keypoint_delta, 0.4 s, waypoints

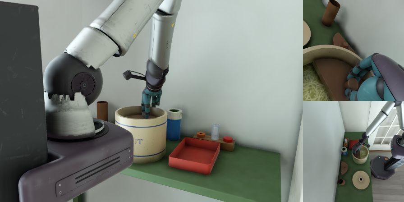R -13 295 1019, -4 100 2, -11 -3 99, 14, tips 14 32 124, 24 61 125, 7 61 125, -10 43 56, -22 42 50. Base. Camera 445, 1 23 97, 100 -3 0

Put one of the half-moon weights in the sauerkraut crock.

R500501500501500495500500505t500496500i500504500m500503500r500499500l501500500
